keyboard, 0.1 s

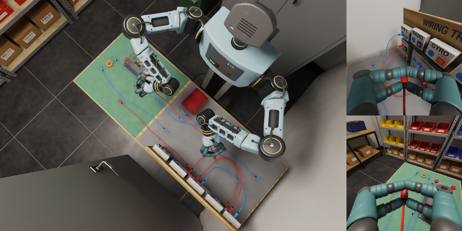R -202 1050 324, -86 47 20, 23 0 97, 0, tips 19 -3 108, 19 5 110, -19 10 107, -19 -11 108. L 208 1049 -55, 26 47 -85, -96 0 -29, 0, tips 19 6 104, 19 -4 102, -19 -10 109, -19 10 110. Base. Camera 2213, 0 99 15, 100 0 0

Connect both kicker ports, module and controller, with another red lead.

L> thumb 0 2 4 index 0 -3 6 middle 0 -1 3 ring 0 1 3 B -2 4 0.0
